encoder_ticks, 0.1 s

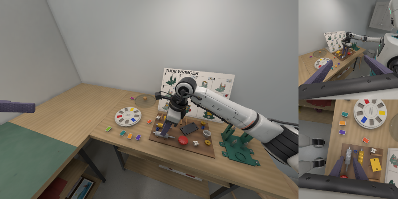R joints 72 22 -67 92 -104 94 -14, 486 -33 67, 4 21 -98, 98 -20 0, 38. L joints -29 56 83 127 -39 91 -12, 261 299 341, 44 -82 -38, -80 -54 25, 128. Torso joints 304. Base. Camera 157 9 489, 81 9 -58, 11 -99 0
2864,2295,1285,3092,864,3118,1891,38,1719,2690,2994,3495,1607,3078,1910,128,304,0,0,2048

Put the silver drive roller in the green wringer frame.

2861,2295,1283,3091,861,3114,1891,38,1719,2690,2994,3495,1607,3078,1910,128,304,0,0,2048
